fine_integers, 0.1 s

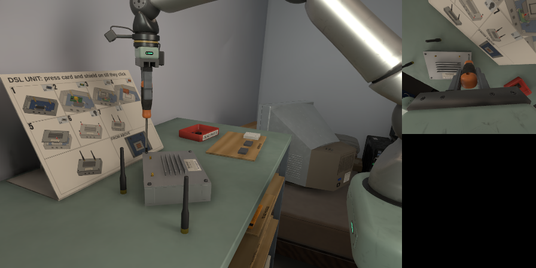R 667 46 218, 0 0 -100, 69 -72 0, 31. Base. Camera 228 651 322, 39 -88 -28, -91 -42 4
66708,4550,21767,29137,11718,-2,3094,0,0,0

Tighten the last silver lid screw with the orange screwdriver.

66644,4675,21467,31143,4049,-6,2179,-2,-4,0
